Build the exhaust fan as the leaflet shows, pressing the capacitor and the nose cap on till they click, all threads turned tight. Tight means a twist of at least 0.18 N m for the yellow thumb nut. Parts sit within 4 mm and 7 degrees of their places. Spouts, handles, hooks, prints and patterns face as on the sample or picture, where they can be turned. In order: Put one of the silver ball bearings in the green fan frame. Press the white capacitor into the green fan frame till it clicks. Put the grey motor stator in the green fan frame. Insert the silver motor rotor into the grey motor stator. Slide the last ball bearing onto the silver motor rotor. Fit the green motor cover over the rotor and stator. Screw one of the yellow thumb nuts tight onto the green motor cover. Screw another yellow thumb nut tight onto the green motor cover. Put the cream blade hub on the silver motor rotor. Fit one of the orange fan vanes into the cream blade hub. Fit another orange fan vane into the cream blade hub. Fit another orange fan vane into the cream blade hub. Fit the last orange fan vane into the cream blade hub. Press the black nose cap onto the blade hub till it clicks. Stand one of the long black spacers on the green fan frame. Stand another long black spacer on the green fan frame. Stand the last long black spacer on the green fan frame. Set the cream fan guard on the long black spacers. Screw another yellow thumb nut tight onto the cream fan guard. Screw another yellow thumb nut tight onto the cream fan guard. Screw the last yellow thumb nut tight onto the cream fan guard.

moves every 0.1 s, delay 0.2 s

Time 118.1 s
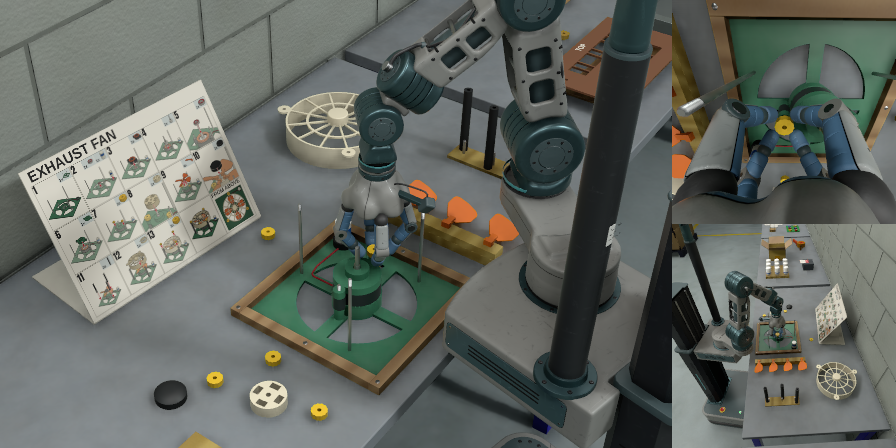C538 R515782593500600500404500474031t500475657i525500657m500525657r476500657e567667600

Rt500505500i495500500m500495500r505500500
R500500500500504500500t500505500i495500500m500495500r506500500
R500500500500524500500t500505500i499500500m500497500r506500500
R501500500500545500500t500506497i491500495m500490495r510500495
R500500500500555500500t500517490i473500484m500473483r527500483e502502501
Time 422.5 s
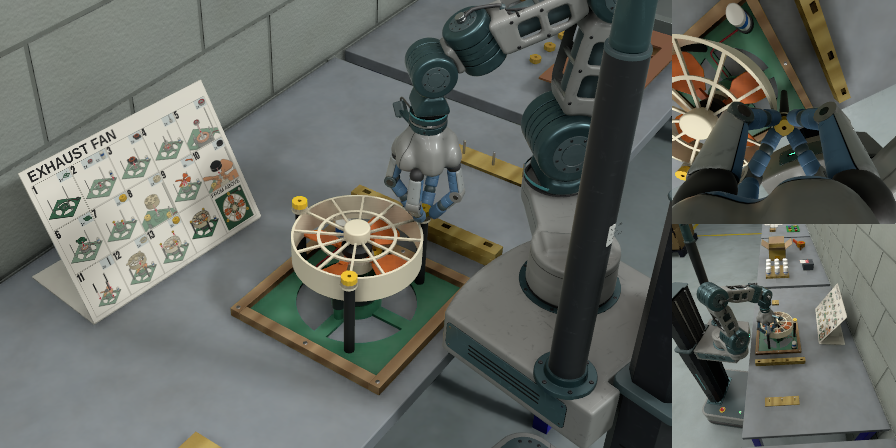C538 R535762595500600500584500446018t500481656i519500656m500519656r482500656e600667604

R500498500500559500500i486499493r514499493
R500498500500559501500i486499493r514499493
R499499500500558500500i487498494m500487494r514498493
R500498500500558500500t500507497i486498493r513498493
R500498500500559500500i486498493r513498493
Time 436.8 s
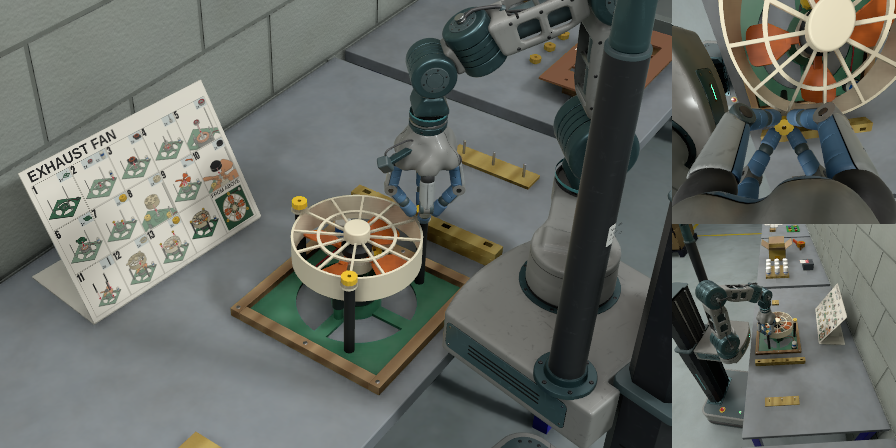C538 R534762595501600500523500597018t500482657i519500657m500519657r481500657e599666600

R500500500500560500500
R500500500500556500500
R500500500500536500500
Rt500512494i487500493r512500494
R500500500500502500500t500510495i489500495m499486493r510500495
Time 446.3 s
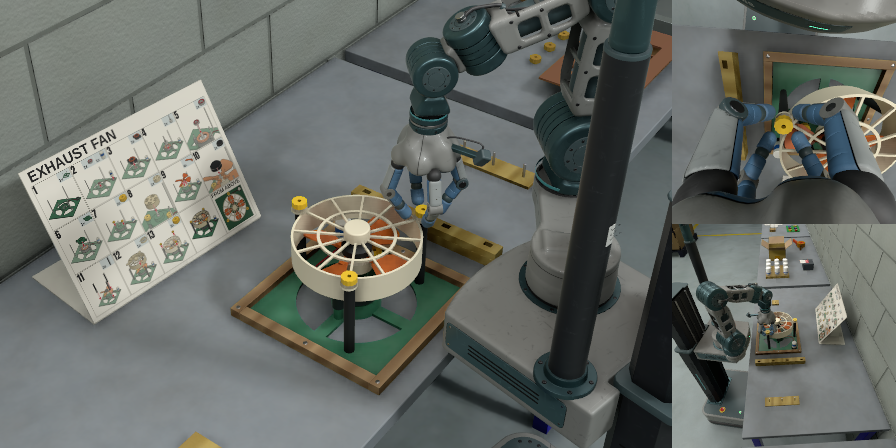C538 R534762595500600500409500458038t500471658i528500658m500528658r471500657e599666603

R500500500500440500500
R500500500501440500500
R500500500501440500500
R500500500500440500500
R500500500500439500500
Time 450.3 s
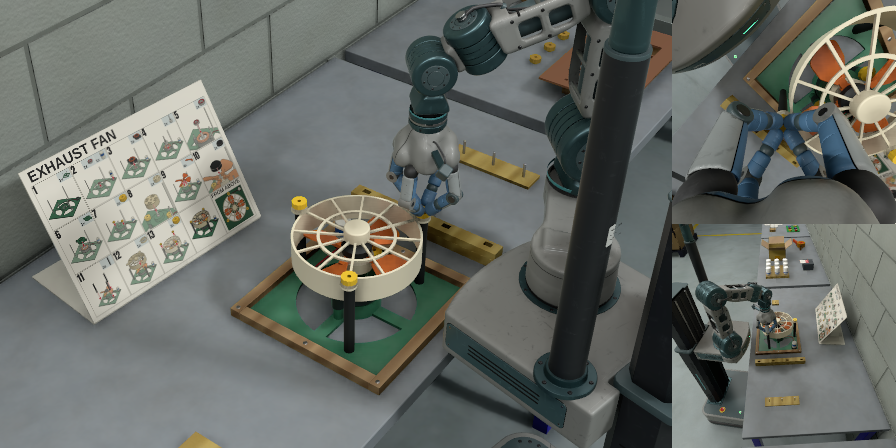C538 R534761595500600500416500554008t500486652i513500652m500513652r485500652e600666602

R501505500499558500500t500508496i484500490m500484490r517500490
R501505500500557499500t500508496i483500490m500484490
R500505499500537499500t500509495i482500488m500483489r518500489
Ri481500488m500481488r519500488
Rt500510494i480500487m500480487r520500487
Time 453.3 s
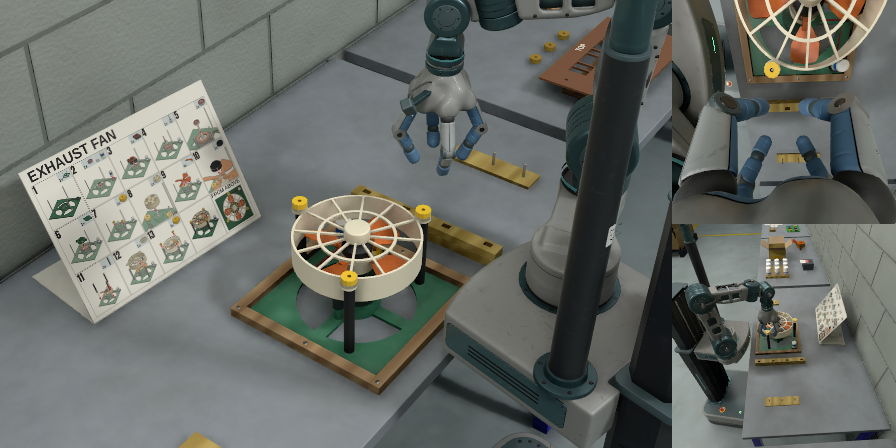C538 R542745613500600499488501599060t500461658i540500658m500539658r461500658e611666598

R505502513
hold
hold
hold
hold
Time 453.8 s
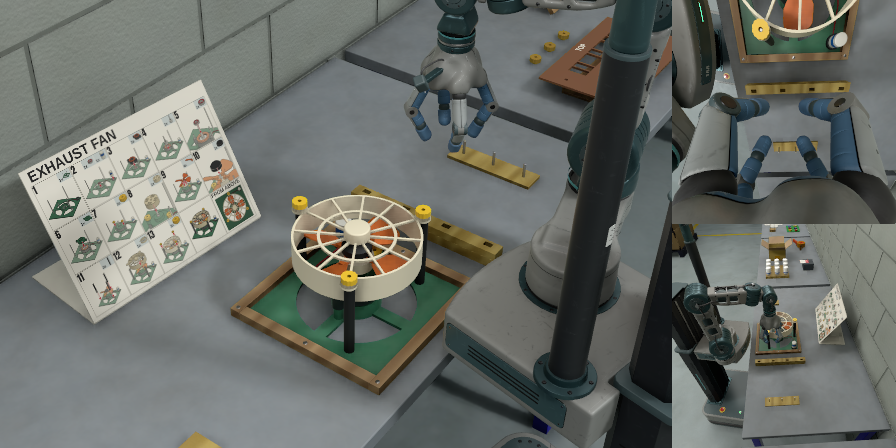C538 R546743624500600500488500599060t500461658i540500658m500540658r461500658e612666597

hold
hold
hold
hold
hold
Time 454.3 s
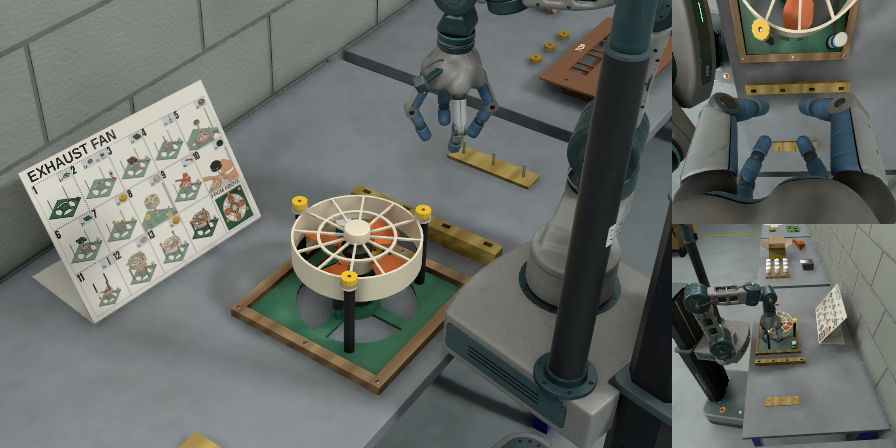C538 R546743624500600500488500599060t500461658i540500658m500540658r461500658e612666597

hold
hold
hold
hold
hold
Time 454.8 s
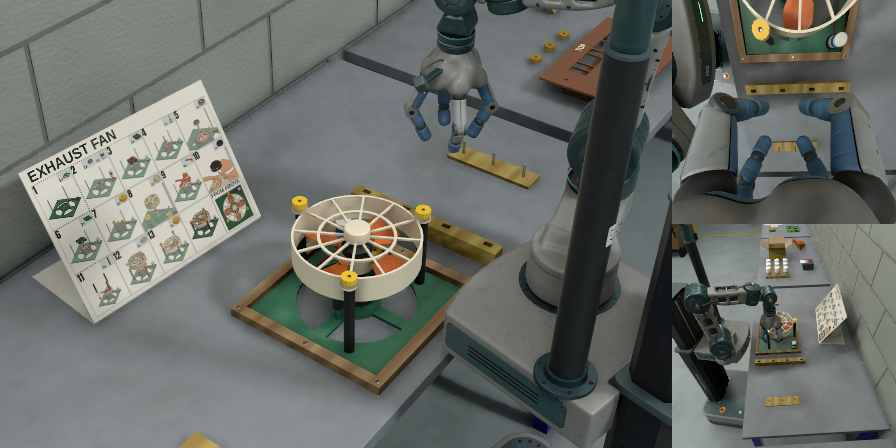C538 R546743624500600500488500599060t500461658i540500658m500540658r461500658e612666597

done
